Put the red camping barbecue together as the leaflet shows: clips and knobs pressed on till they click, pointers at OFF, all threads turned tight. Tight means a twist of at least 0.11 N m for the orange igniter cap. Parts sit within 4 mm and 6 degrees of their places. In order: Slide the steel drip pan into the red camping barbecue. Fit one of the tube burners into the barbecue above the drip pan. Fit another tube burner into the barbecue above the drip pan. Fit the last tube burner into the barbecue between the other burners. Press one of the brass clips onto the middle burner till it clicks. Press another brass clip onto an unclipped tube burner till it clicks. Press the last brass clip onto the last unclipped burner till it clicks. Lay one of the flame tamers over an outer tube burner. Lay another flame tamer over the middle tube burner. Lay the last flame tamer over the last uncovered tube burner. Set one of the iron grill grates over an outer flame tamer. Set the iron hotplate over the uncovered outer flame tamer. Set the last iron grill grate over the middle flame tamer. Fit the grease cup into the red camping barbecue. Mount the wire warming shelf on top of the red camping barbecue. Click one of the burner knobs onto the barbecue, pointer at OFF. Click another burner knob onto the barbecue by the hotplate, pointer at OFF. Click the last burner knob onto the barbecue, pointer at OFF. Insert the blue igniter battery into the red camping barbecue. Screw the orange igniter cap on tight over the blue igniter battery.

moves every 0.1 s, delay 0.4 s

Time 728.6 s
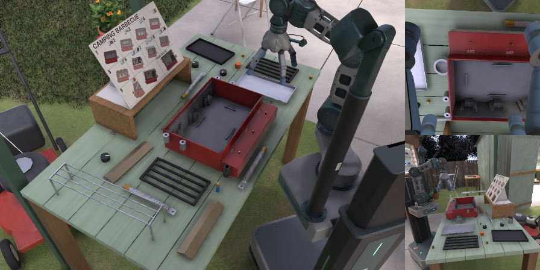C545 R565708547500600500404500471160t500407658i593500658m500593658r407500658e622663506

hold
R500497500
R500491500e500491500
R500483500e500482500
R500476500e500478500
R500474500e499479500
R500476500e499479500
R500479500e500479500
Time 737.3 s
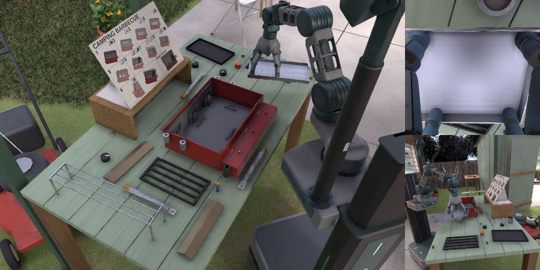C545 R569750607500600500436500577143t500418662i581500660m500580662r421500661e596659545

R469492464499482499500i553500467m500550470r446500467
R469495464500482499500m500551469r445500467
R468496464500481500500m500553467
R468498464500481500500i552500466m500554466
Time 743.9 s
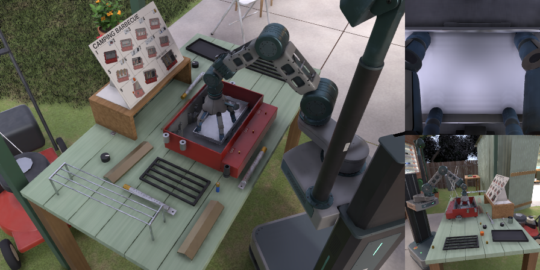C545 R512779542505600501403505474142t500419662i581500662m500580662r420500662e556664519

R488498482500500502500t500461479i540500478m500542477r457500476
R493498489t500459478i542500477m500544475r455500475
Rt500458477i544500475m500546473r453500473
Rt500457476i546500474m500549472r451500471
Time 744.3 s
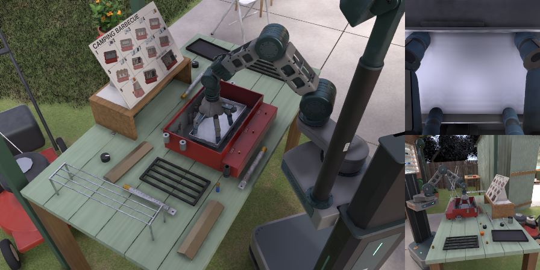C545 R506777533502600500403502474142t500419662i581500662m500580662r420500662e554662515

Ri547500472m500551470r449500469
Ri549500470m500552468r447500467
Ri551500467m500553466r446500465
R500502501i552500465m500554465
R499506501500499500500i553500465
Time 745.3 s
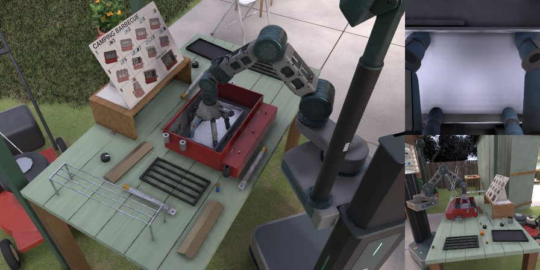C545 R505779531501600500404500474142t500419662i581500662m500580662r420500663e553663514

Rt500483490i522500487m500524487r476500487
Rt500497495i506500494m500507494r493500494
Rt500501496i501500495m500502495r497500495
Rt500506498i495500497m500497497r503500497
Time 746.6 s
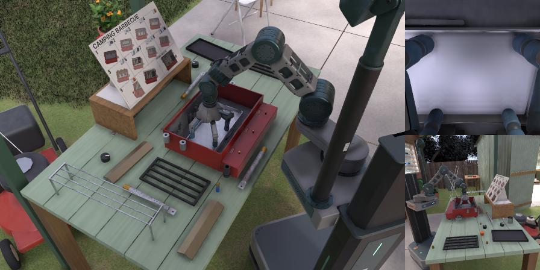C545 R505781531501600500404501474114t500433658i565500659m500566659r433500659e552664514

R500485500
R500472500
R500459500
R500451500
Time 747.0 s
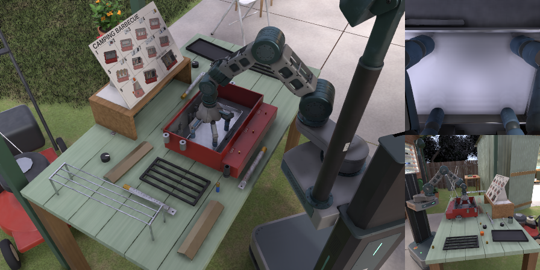C545 R505781531501600500404501474130t500425657i574500657m500575658r425500657e552664514

R500450502
R499456508t500509500i491500500m500492500r509500500
R497465524499502499500t500512500i488500500m500488500r512500500
R495475539500505499500t500512500i488500500m500488500r512500500
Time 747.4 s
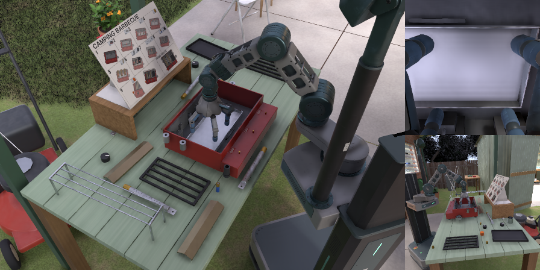C545 R505767531500600500404500474131t500425657i575500657m500575658r425500657e559657512

R496482549500511500500t500512500i488500500m500488500r512500500
R497485552500517500500t500512500i488500500m500488500r512500500
R499487554500521500500t500512500i488500500m500488500r512500500
R501489554501523500500t500512500i488500500m500488500r512500500
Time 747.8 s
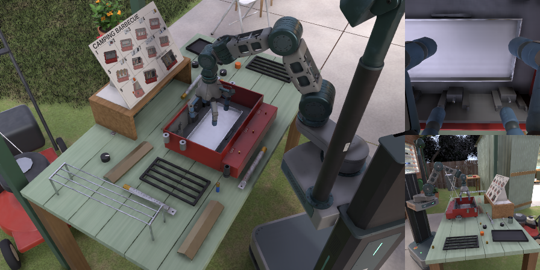C545 R504750538501600500403501475114t500434657i567500657m500567658r433500657e563655514

R505490553501525500500t500510500i488500500m500488500r512500500
R509491552501527500500t500505500i495500500m500495500r505500500
R515491551501528500500t500504500i495500500m500495500r505500500
R522491548501530500500t500504499i494500499m500494499r506500499
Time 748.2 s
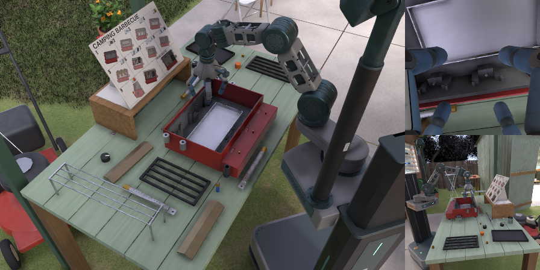C545 R502743560501600499400501501087t500448657i553500657m500554658r446500657e560661524

R531492542501531500500t500501500i499500500m500498500r501500500
R538493534501532500500t500505499i493500498m500493498r507500498
R545495523501533500500t500499500i500500501m500499500r500500501
R550496513501533501500m500500501
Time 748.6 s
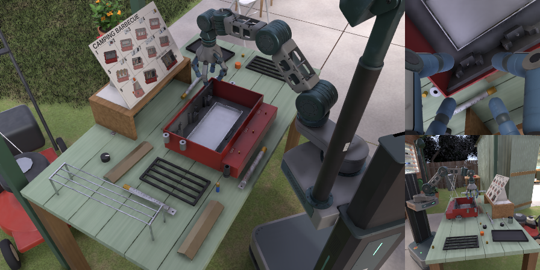C545 R507739582501600499409501540071t500456657i545500658m500546658r454500658e559669534

R553497503500533500500i502500501m500502501r498500501
R554499496500532500500
R553501490500532500500
R553501485500532500500
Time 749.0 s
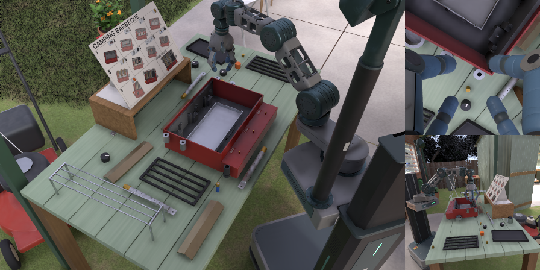C545 R523737595501600500438501578063t500459657i541500657m500541657r458500657e569664538

R552502482500532500500
R551503480500531499500
R550503478499530499500
R549504477499529500500
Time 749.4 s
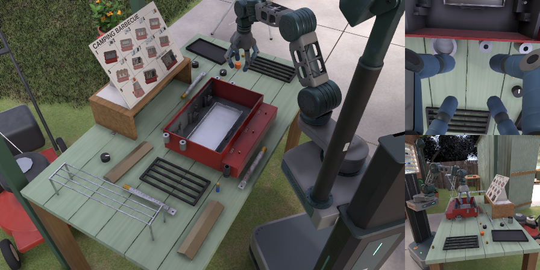C545 R549737592500600500487500599067t500457657i543500658m500543658r457500658e583653531

R548504476499529500500
R548505475499528499500
R548505474499527499500
R547505473500527499500
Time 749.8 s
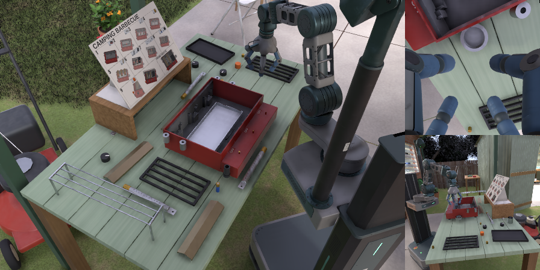C545 R568738585500600500527500596067t500457657i543500658m500543658r457500658e594646521

R547506473500526500500
R546506473499525500500
R546506472499524500500
R545507472499522499500
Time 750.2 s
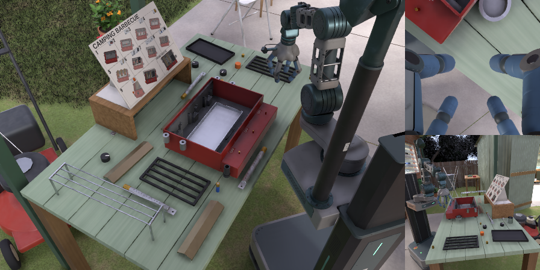C545 R589740575500600500564500577067t500457657i543500658m500543658r457500658e601643509

R543507473499521499500e501501483
R539506476499518499500e498501488
R529505481500514500500e496500493
R518504488500510500500e495500498
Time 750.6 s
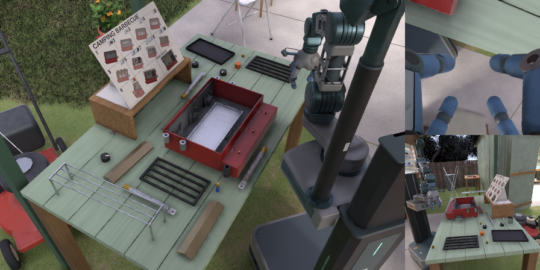C545 R609743563499600501587500549067t500457657i543500658m500543658r457500658e606643499

R508502495
R502500499
hold
hold
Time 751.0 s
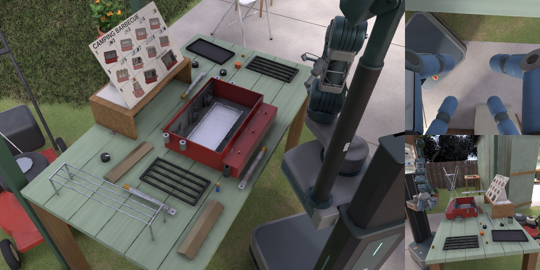C545 R624745554499600501597501525067t500457657i543500658m500543658r457500658e604643495

hold
B501500503
B501500508
B502500515
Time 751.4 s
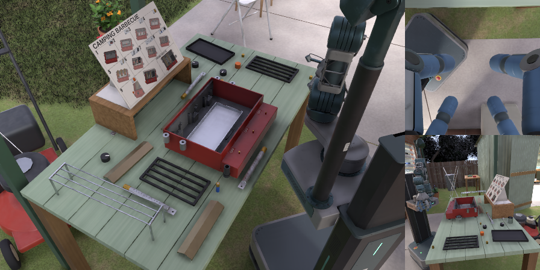C545 R625746554500600500597500524067t500457657i543500658m500543658r457500658e604643495

B503500520
B504500525
B505500529
B506500534
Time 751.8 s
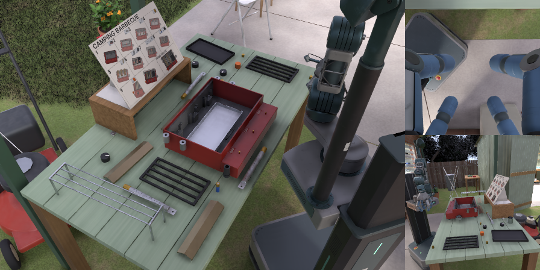C545 R622745554500600500596500527067t500457657i543500658m500543658r457500658e603643495

R499500500 B506500538
B507500543
B508500547
B509500552
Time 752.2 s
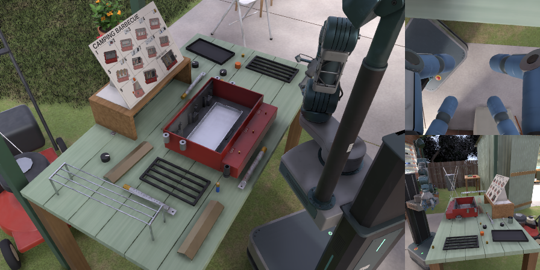C545 R611746555500600500593500536067t500457657i543500658m500543658r457500658e598643495

B509501556
B510501560
B510501562
B511501565
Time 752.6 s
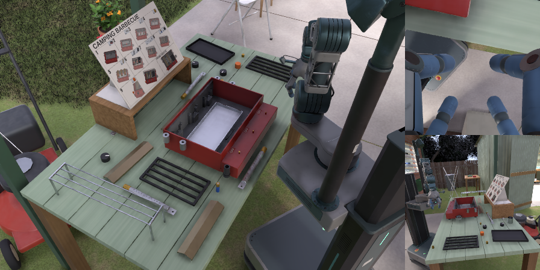C545 R594746555500600500587500549067t500457657i543500658m500543658r457500658e591643494

B511501569
B512501572
B512501575
B513501577
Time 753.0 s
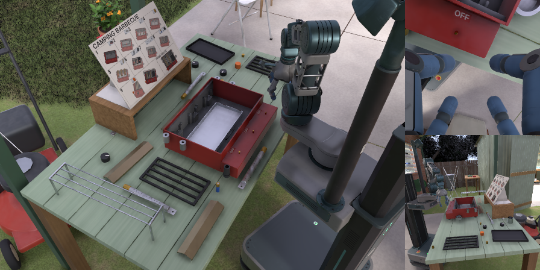C545 R575746552500600500577500564067t500457657i543500658m500543658r457500658e582643490

B513501579
B513501580
R500500499 B514501582
B514501583
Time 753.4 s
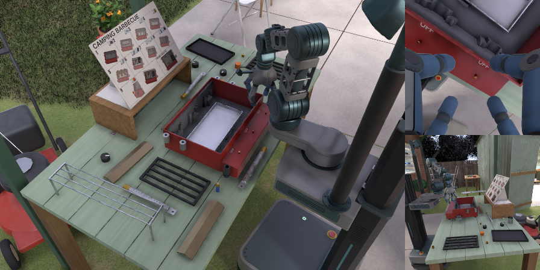C545 R551746542500600500560500580067t500457657i543500658m500543658r457500658e571643484

B514501584
B514501584
B514501585
B513502585
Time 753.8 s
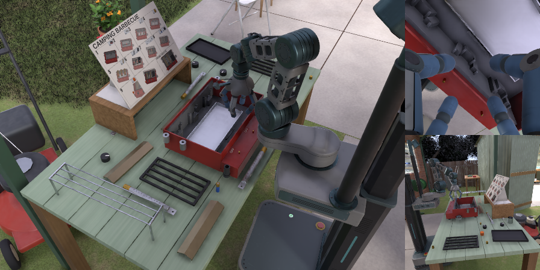C545 R527746526500600500538500592067t500457657i543500658m500543658r457500658e562643474

B513502584
B514502582
B514502580
B513502579
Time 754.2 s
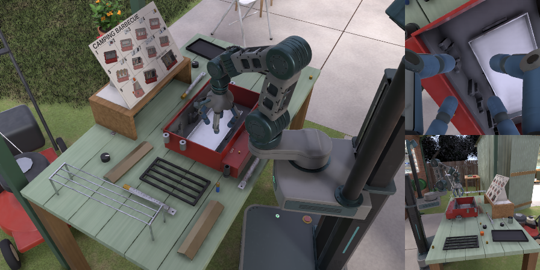C545 R509746503500600500513500599067t500457657i543500658m500543658r457500658e556643462

B513502577
B513502576
R499500500 B512501573
B511501570
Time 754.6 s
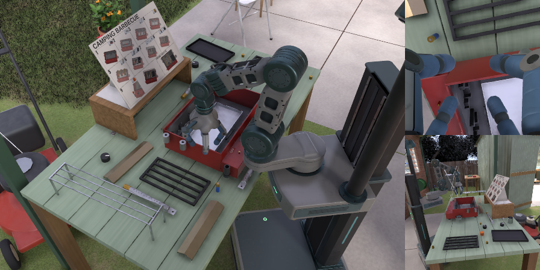C545 R497746477500600500487500599067t500457657i543500658m500543658r457500658e552643450

B511501568
B511502566
B510501562
B509501557
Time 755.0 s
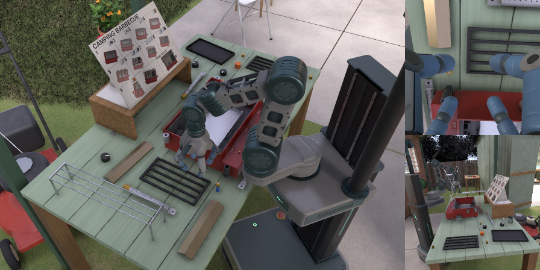C545 R492745448500600500463500593067t500457657i543500658m500543658r457500658e552643438

R500500501 B508501554
B508501551
B508501547
B507501542
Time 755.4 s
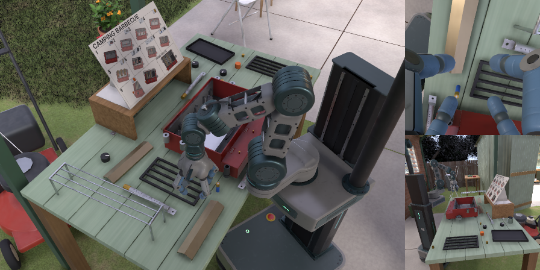C545 R493745427500600500446500584067t500457657i543500658m500543658r457500658e554643428

B506501537
B505501532
B504501528
R500500501 B503501523
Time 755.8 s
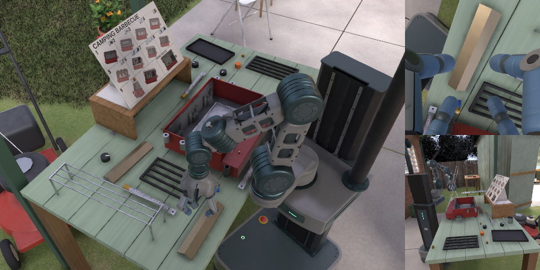C545 R496746412500600500435500576067t500457657i543500658m500543658r457500658e557643421

B502501519
B502501514
B501501509
R499500500
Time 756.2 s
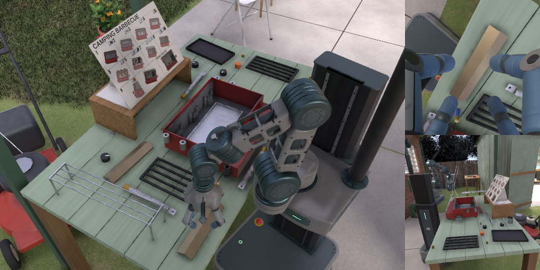C545 R499746404500600500429500571067t500457657i543500658m500543658r457500658e559643417

hold
hold
hold
R492498507500507500500 B500500500
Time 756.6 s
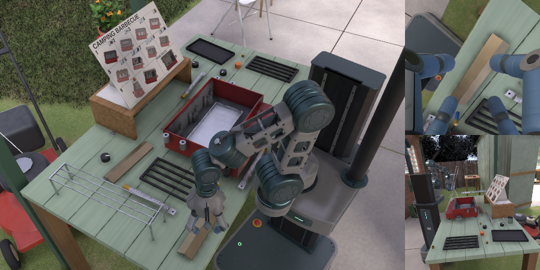C545 R500746401500600500427500569067t500457657i543500658m500543658r457500658e560643416

R482496514500514500500e487499495
R472494523500522500500e479498496
R468492529500527500500e474499501
R466491533500529500500
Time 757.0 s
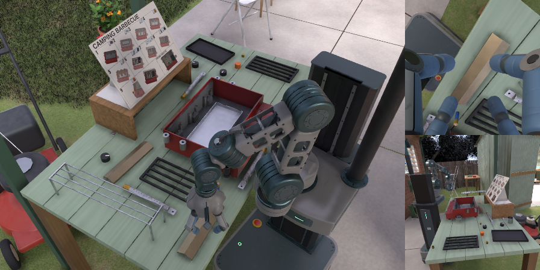C545 R498745402500600500430500571067t500457657i543500658m500543658r457500658e559643416

R467492532500530500500
R468493531501530500500
R470494530501529500500
R471495531500529501500
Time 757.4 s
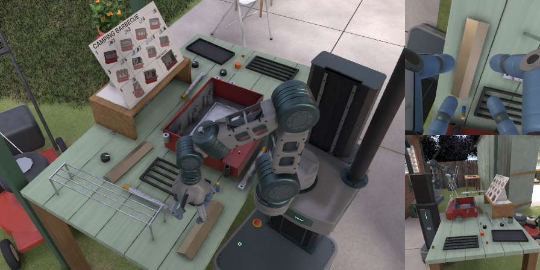C545 R485742414500600499460501592067t500457657i543500658m500543658r457500658e549642415

R472496531500530501500
R472498530500530500500
R472500529500530500500
R473503530501530501500
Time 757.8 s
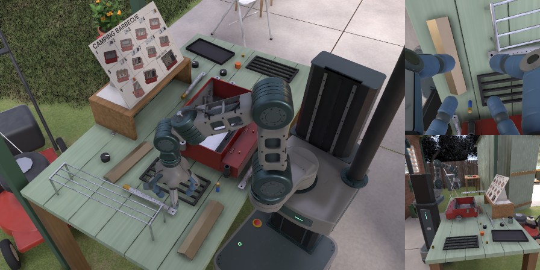C545 R471739428500600500509500600067t500457657i543500658m500543658r457500658e536643419

R474505531501529501500
R474510531500529501500
R474515530500530500500
R476521529500530500500
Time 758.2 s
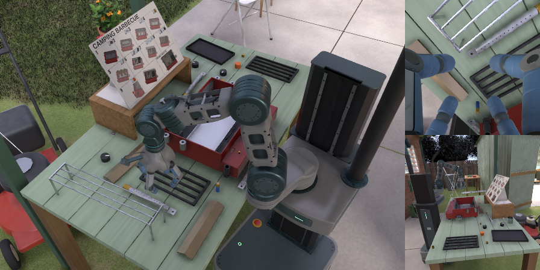C545 R460739439501600500547500588067t500457657i543500658m500543658r457500658e524646425

R479528526501529501500
R485535521501528501500
R491539514501526501500
R496533507500517501500
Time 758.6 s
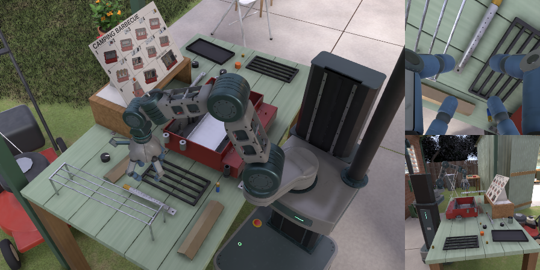C545 R449745452501600499580500560067t500457657i543500658m500543658r457500658e511651433

R499523501
R501512499
hold
hold
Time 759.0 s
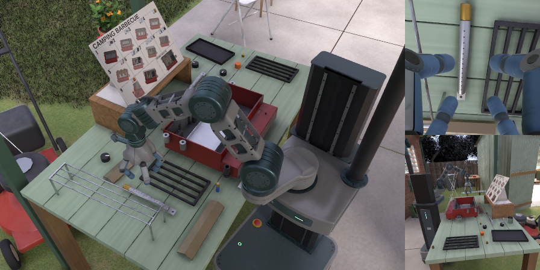C545 R444762458500600500596500528067t500457657i543500658m500543658r457500658e502657438

hold
R501512499500501500500
R503525498501502500500
R505534498501502500500
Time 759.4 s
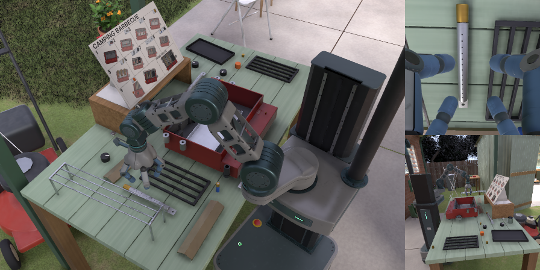C545 R444764458500600500596500528067t500457657i543500658m500543658r457500658e501658439

R504536498500502500500
R501534496
R497529493
R496524492
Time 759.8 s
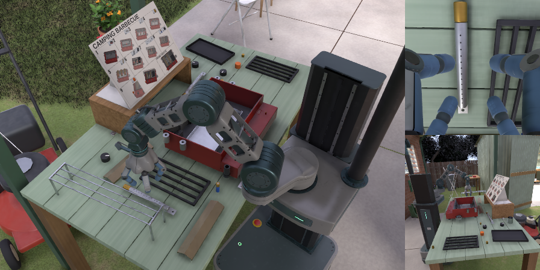C545 R445774458500600500597500526067t500457657i543500658m500543658r457500658e498661439

R496519493
R498511495
R499504498
hold
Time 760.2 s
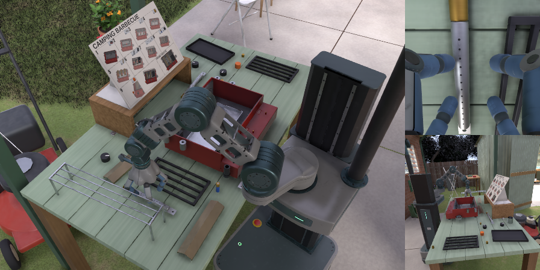C545 R445785455500600500597500525067t500457657i543500658m500543658r457500658e492668440

R500500500t500504501i496500500m500496500r504500500
hold
Rt500501500i496500499m500496499r504500499
Rt500509497i485500496m500485496r515500496
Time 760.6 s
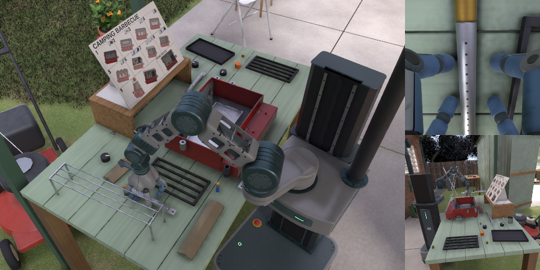C545 R444788454500600500597500525067t500457657i543500658m500543658r457500658e490670440

Rt500505500i495500500m500495500r505500500
Rt500506499i493500498m500493498r507500498
R500499500t500510497i486500495m500486495r514500495
Rt500519493i473500488m500473488r527500488
R500500500t500522490i469500484m500469484r532500484
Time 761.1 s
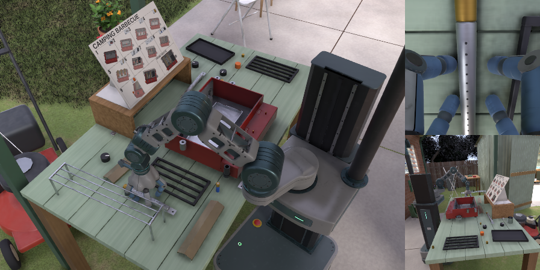C545 R444788454500600500597500525051t500464656i534500656m500534656r466500656e491670440

Rt500516492i477500487m500475486r526500486
Rt500515493
hold
hold
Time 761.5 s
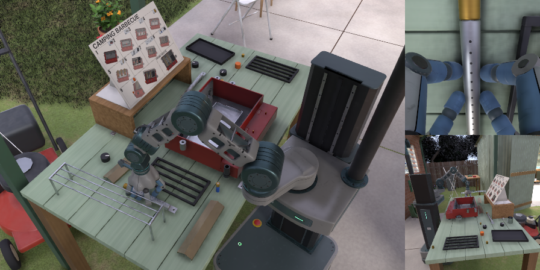C545 R444788454500600500597500525031t500474654i522500653m500524653r475500653e491670440

R505497499
R511494497
R518494495
R522497495
R519503496
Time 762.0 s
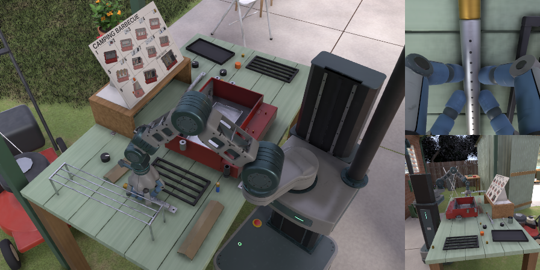C545 R445788454500600500597500525030t500474654i522500653m500523653r476500653e491669439

R511506497
hold
R501501500
hold
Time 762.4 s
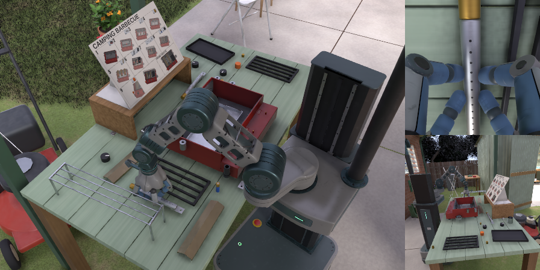C545 R453787452500600500597500525030t500474654i522500653m500523653r476500653e495666438

hold
R500500500t500511495i483500491m500481490r519500490
Rt500504498i494500497m500493497r507500497
Rt500499500i501500500m500501500r499500500
Rt500498500i502500500m500502500r498500500
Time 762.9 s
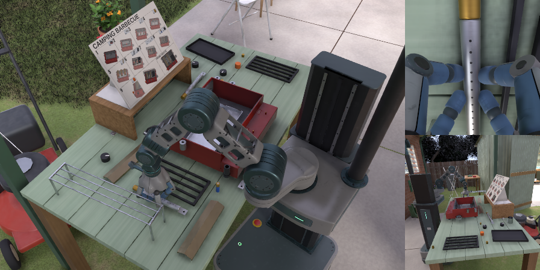C545 R454788452500600500597500525032t500473654i523500653m500524654r475500654e495666438

R500499500t500499500i501500500r499500500
R500491500
R500480500
R500469500i502500500m500501500r499500500
R501463499t500494502i508500502m500507502r493500502
R503460499500499500500t500492503i510500503m500509503r491500503
R504461498t500492503i510500504m500509503r492500503
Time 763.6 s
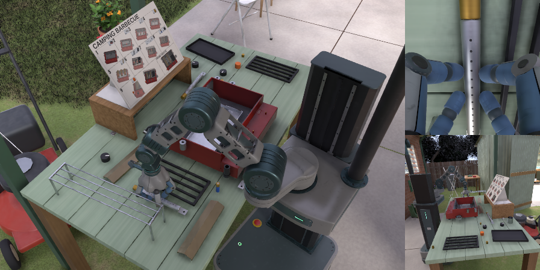C545 R453784452500600500597500525035t500472654i525500653m500526654r473500654e497663437

R505466497500498499500m500506502r494500502
R505473496500498499500t500498501i504500502
R503490498m500502501
R501506500t500499500
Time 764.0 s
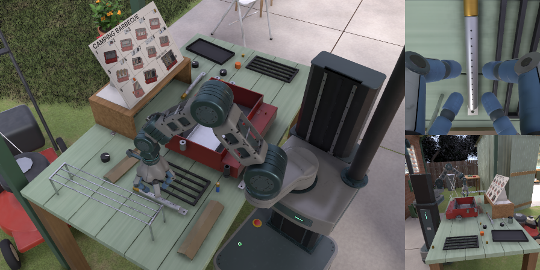C545 R455766451499600500597501526051t500464657i534500656m500534656r465500657e507655434

R500509500i501500500
R500504500m500501500
hold
hold
